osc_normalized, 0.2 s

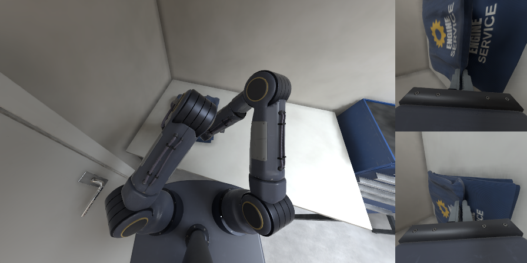R 529 -53 921, 71 -9 -70, -70 3 -71, 6. L 549 107 922, 71 -9 -70, -68 14 -72, 6. Base. Head 0 57. Camera 43 0 1588, 54 0 -84, 0 -100 0

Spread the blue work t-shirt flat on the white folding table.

[-0.079, 0.014, -0.039, 0.023, 0.019, -0.001, 0.92, -0.080, 0.010, -0.041, -0.012, 0.032, 0.002, 0.92, 0.000, 0.000, 0.000, 0.000, 0.000]
